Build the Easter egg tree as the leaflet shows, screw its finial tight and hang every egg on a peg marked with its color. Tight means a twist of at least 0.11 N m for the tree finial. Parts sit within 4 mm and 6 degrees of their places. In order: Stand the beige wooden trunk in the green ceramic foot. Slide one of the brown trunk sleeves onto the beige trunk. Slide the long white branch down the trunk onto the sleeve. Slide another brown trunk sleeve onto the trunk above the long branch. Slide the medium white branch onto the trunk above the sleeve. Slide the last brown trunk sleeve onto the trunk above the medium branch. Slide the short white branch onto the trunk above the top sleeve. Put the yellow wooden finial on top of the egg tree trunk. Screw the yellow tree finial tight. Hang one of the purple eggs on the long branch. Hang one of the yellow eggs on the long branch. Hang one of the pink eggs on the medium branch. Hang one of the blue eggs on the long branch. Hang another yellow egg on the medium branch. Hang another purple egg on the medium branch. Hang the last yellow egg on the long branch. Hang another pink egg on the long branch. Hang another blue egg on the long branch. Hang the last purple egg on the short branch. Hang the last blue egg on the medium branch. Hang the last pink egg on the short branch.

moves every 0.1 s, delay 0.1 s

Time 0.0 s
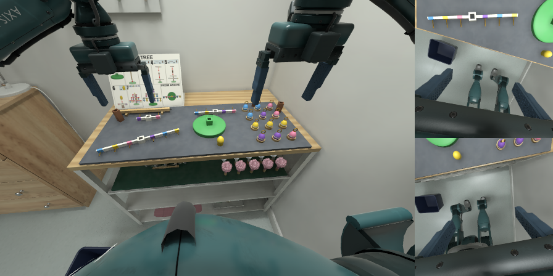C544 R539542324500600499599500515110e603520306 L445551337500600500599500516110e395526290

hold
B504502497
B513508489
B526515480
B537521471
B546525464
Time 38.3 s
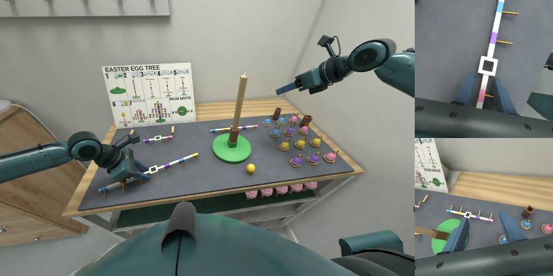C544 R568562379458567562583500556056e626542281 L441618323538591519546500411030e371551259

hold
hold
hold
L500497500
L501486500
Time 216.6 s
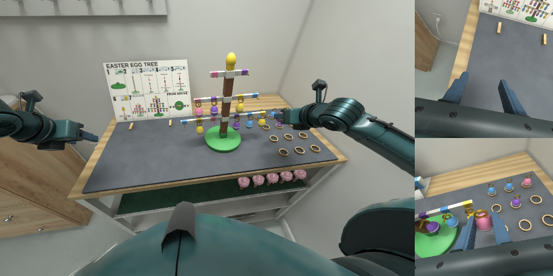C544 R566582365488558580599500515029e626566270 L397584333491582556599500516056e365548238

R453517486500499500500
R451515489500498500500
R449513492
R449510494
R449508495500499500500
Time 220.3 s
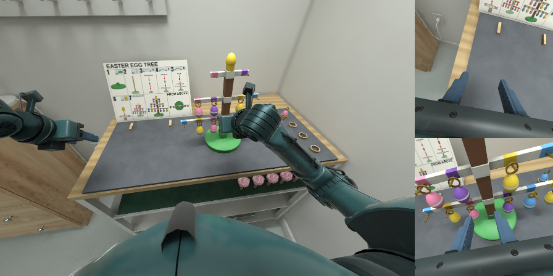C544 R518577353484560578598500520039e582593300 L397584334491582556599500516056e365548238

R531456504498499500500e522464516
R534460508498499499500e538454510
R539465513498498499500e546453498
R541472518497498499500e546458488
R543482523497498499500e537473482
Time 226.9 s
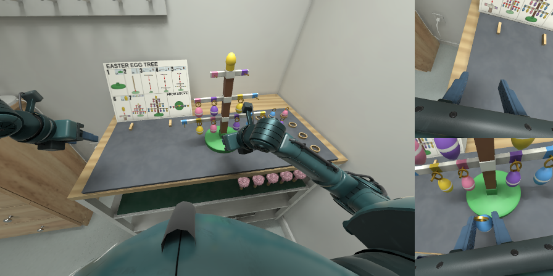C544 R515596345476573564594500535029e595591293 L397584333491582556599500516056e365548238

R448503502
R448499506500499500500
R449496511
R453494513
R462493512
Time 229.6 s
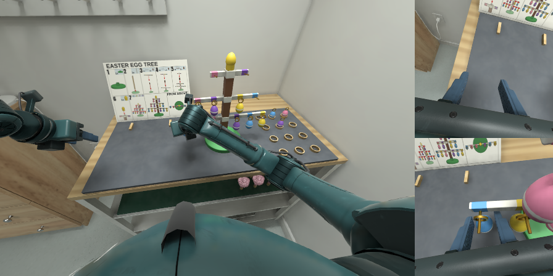C544 R475598361475573563593500536038e554590309 L397584333491582556599500516056e365548238

R511498472
R516500476
R523504485e523505493
R531506494501501500500e532503492
R540507501
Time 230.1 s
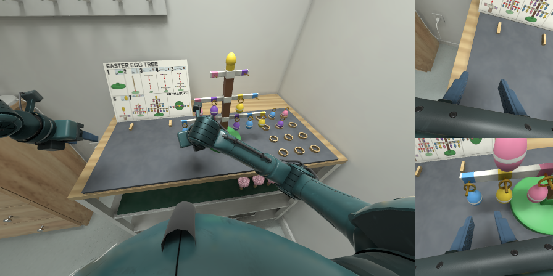C544 R485599350475573564593500536038e561595305 L397584334491582556599500515056e365548238

R547508504501500500500
R550506505
R552504505501501500500
R552501504
R552499503501501500500
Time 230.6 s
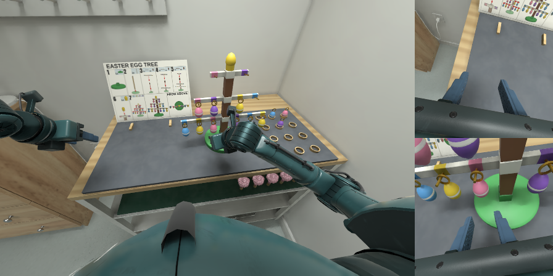C544 R511602352476571566594500535038e586594296 L397584333491582556599500515056e365548238

R551498503e550479475
R551497503501500501512e549472472
R551497504e546468470
R552497506501501500500e542463469
R551498509
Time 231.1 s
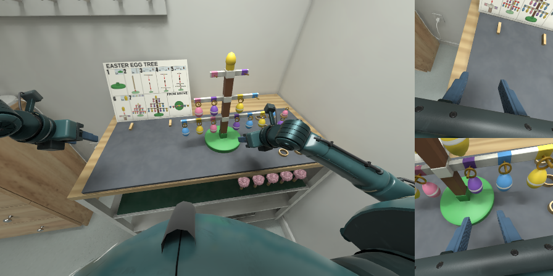C544 R539600354475570567594500535050e613581282 L397584333491582556599500515056e365547238

R549500513501501500500
R548502518
R547504521501500500500
R546505524
R544505527501501501500
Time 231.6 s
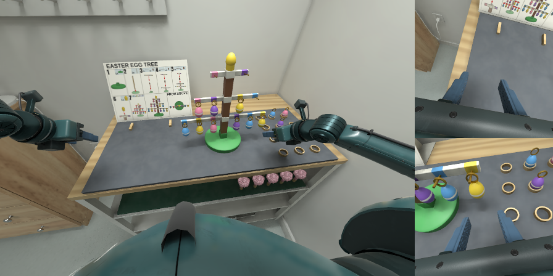C544 R566601363475569568594500534050e627561270 L397584333491582556599500516056e365548238

R542507530
R541509532501501500500
R538509533
R534509533501500500500
R526508527501500500500
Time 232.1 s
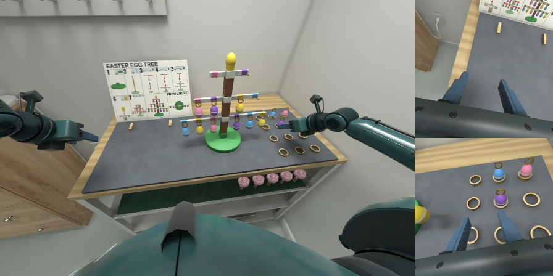C544 R588605381475568569594500533050e627561271 L397584333491582556599500516056e365548238

R519506519
R510503509
hold
hold
hold
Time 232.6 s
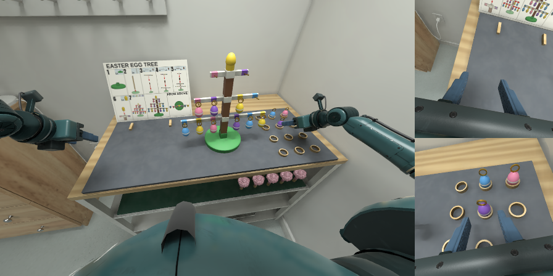C544 R595607388475567570594500533050e623567276 L397584333491582556599500516056e365548238

R498505508
R496511515501500500500
R494514518
R494515517
R495513515
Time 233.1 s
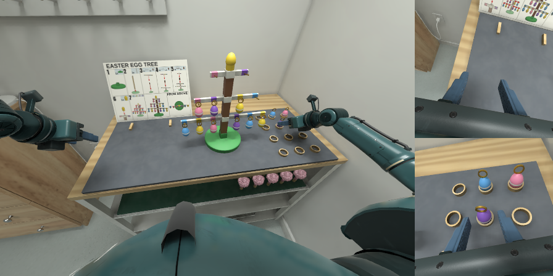C544 R593612394475567570594500533050e619572280 L397584333491582556599500516056e365548238

R496510512
R498506506
hold
hold
R500500500500501500460
R500500500500500500460
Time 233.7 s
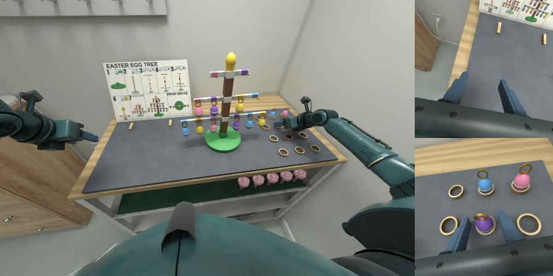C544 R591616398476567570594500533050e615576285 L397584333491582556599500516056e365548238

R499500500500500500460
R500500500500500500462
hold
hold
R500498500
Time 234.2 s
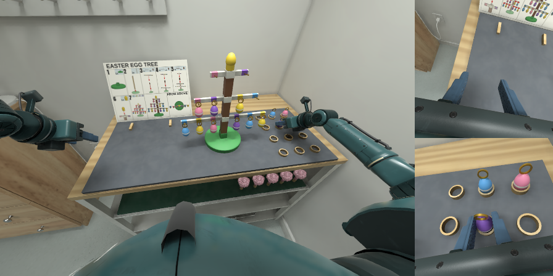C544 R591616398476567570594500533029e615576285 L397584333491582556599500516056e365548238

R500486499
R498473498
R492465494
R484462490
R477462485
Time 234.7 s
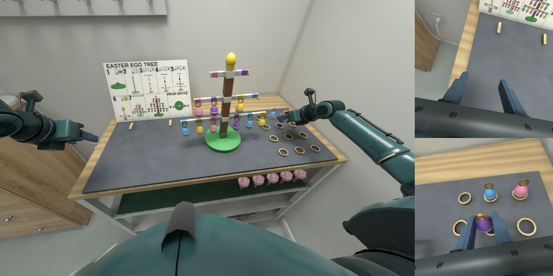C544 R589604396476567570595500533029e617572284 L397584333491582556599500516056e365548238

R471463481
R469463479
R469463479
R469463479500499500500
R469463478
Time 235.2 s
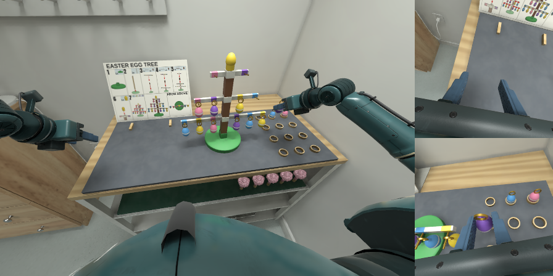C544 R573583385476567571595500533029e621566283 L397584333491582556599500516056e365548238

R469463478
R469462477
R471462476
R472464475500499500500
R470467476
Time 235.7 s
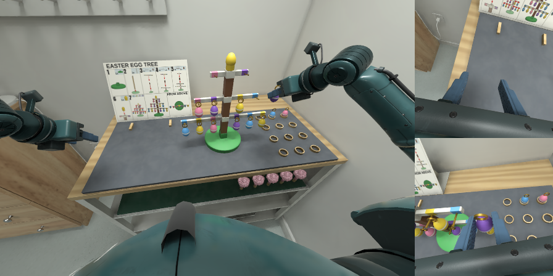C544 R557562372476566571594500533029e619563288 L397584333491582556599500516056e365548238

R467472478
R460481483499499500500
R456488488
R460494492500499500500
R469498496
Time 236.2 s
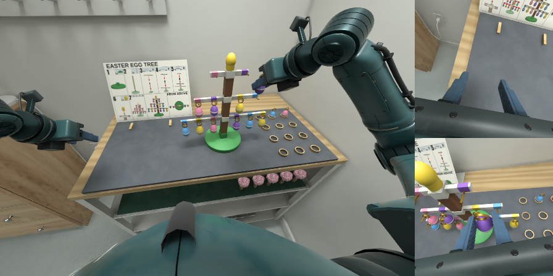C544 R536551362475567570594500534029e607561303 L397584333491582556599500516056e365548238

R483500499
R495500500500499500500
R500500500
hold
hold
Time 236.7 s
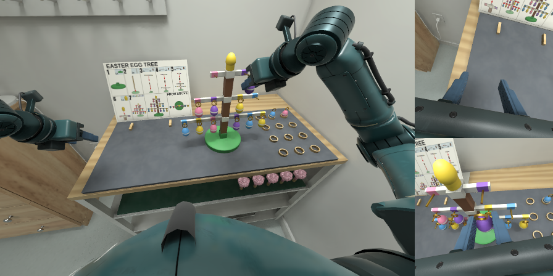C544 R530551362474567570594500535029e601561308 L397584333491582556599500516056e365548238

hold
R498501509
R497503519
R496504521
R496504518
R498505513
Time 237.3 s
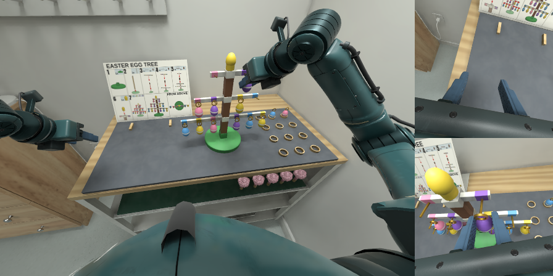C544 R529552368474567570594500535029e598561310 L397584333491582556599500516056e365548238

R499506509
R499504505
R499501502500500500510
R500500500500500500509
hold
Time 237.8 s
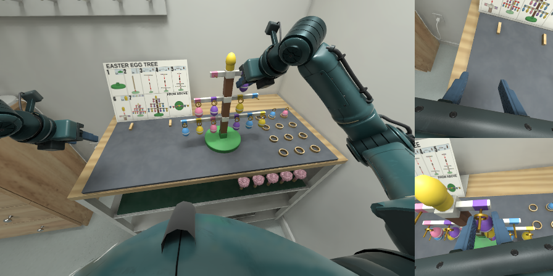C544 R528554372474567570594500535033e597562310 L397584333491582556599500516056e365548238

hold
hold
hold
R502498487e507497496
R506497474
R511498474500501500500
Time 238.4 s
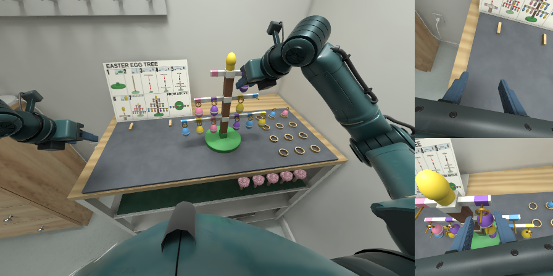C544 R529553368474567570594500535038e598562310 L397584333491582556599500516056e365548238

R515500482
R522503496500501500500
R529505509500502500500
R536508519499503500500
R542510526500503500500
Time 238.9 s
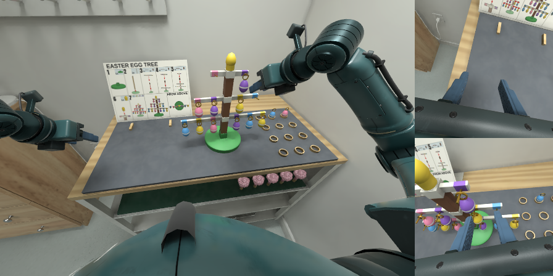C544 R541554365476567571595500533038e608562302 L397584333491582556599500516056e365548238

R545516526500504500500
R545521523500505500512
R539527518500505500500
R532533515500504500500
R529537518500504500500
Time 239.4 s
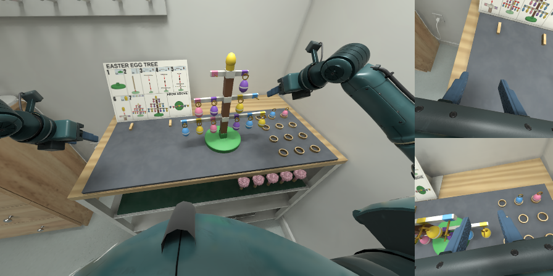C544 R563566378481567572597500525050e618563290 L397584333491582556599500515056e365548238

R527539523500504500500
R525539527500504500500
R525539530501503500500
R524538531501502500500
R524538532500502500500
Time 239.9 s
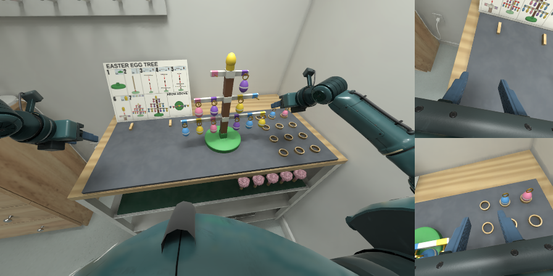C544 R578587392486567573598500519050e618568286 L397584333491582556599500516056e365548238

R523537532500503500500
R522535531
R517528525500502500500
R512519518
R505509510
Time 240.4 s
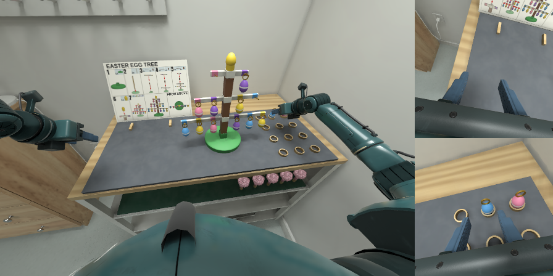C544 R589605407488567573599500516050e610575293 L397584333491582556599500516056e365548238

R501502503
hold
hold
R499506507500501500500
R498512514500502500500
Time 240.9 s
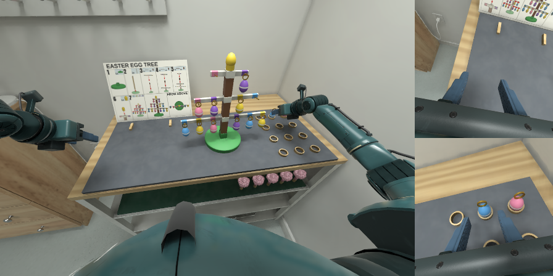C544 R590607409489567574599500515050e608575295 L397584334491582556599500516056e365548238

R497515518
R498514518
R498513515
R498511512
R499506507
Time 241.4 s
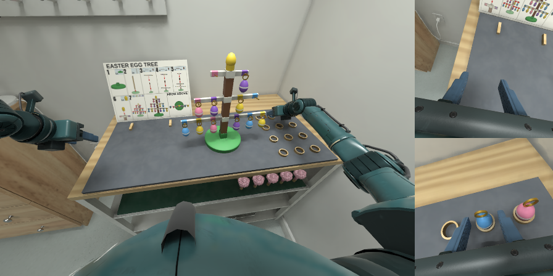C544 R589615418490567574599500514050e599577302 L397584333491582556599500516056e365548238

hold
hold
R500500499500501500460
R500500500500501500460
R500500500500500500460
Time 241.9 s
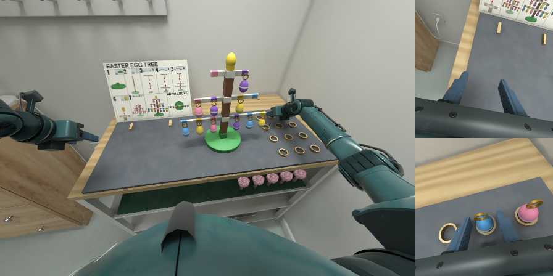C544 R588616419490567574599500513041e597577303 L397584333491582556599500516056e365548238

R500500500500500500463
hold
hold
R500498500
R500486499
R499474497e511490497
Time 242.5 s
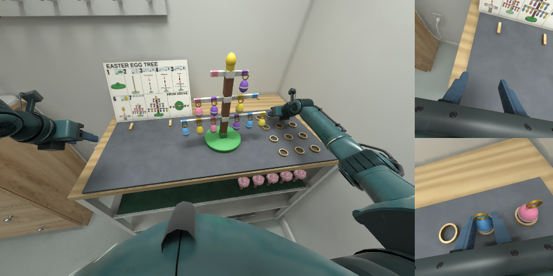C544 R588615418490567574599500513029e597577303 L397584333491582556599500516056e365548238

R497471489500499500500
R495474480
R491478468
R488480459
R485479454500499500500
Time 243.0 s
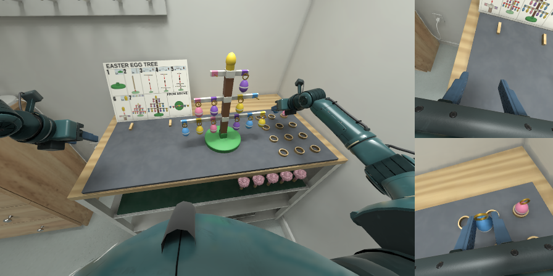C544 R585601408490567574599500514029e607574297 L397584333491582556599500516056e365548238

R483476454
R482473456499498501500
R481471458
R478469460
R475469463500499500500
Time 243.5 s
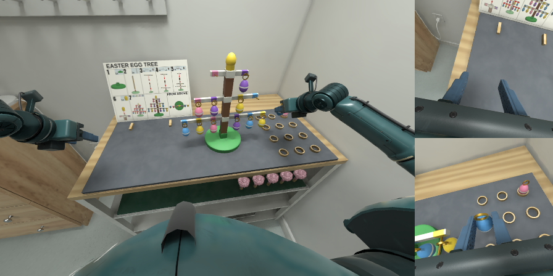C544 R576586383488567574599500515029e621566282 L397584334491582556599500516056e365548238

R468472467
R461477471499498500500
R454484477
R452490483500499500500
R458494490
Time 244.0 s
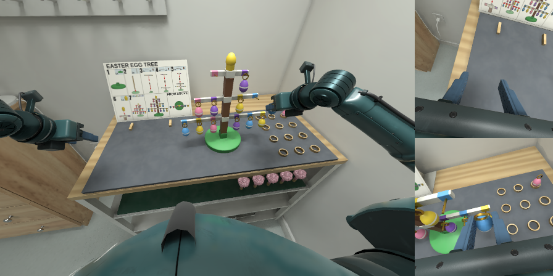C544 R556574367487567573598500518029e620565285 L397584333491582556599500516056e365548238

R468498495500499500500
R482500497
hold
hold
hold
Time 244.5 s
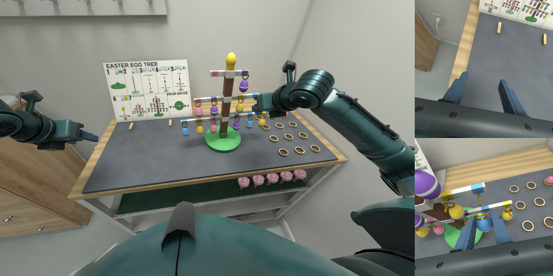C544 R545573365486567573598500518029e611570294 L397584333491582556599500516056e365548238

R499501509
R497502518
R497503519
R497504516
R498505512
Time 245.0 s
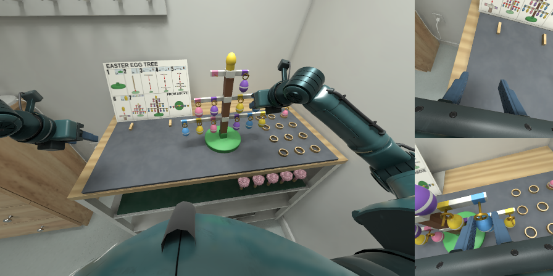C544 R544574371486567573598500519029e608571297 L397584333491582556599500516056e365548238

R498505509
R499504505
R500502501500500500510
R500500500500500500509
hold
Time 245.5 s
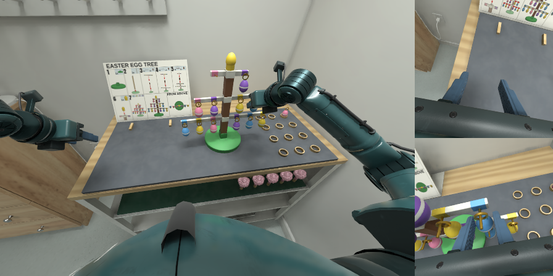C544 R543576375486567573598500518037e606572298 L397584333491582556599500516056e365548238

hold
hold
hold
R503498487e509495493
R506497474e517493486
R510498474
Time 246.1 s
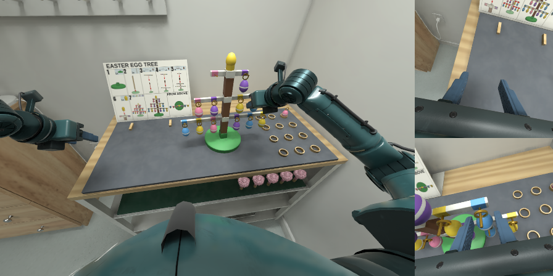C544 R543575373486567573598500519038e608572297 L397584333491582556599500516056e365548238

R515500482
R521503495501500500500
R527505508
R535508519501501501500
R542510526502501501500
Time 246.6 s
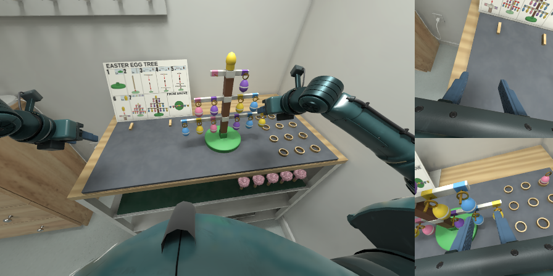C544 R553576367486566574598500518038e618567287 L397584334491582556599500515056e365548238

R545513528503500500500
R545514528503500500512
R543516528502501500500
R541519528502501500500
R539523530502501501500
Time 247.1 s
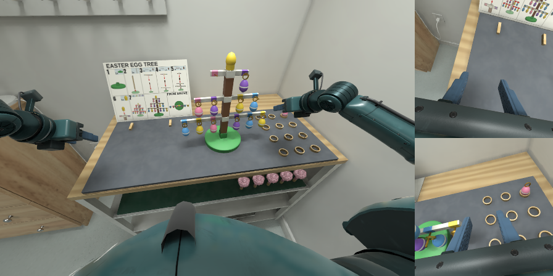C544 R576583382487563577598500517050e624562278 L397584333491582556599500516056e365548238

R537525531502501501500
R535526532502501500500
R533526532
R532526533502500500500
R531526532
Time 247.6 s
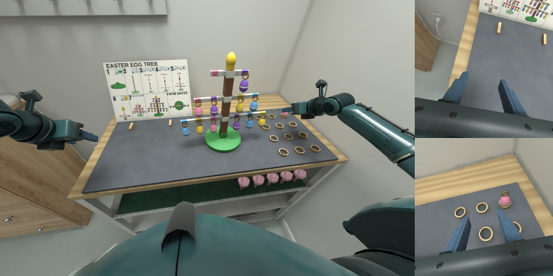C544 R597596399487560579599500516050e620568283 L397584333491582556599500516056e365548238

R525522526501501500500
R517515519501501500500
R508508511
hold
hold
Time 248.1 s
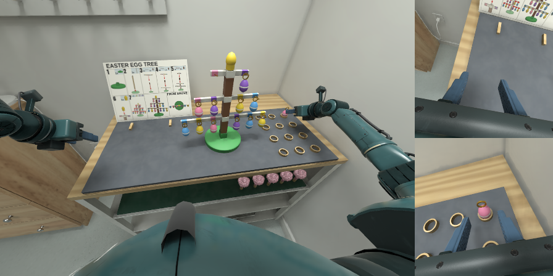C544 R609606411487559580599500516050e611573292 L397584333491582556599500516056e365548238

hold
hold
hold
R498506507
R497512514500501500500
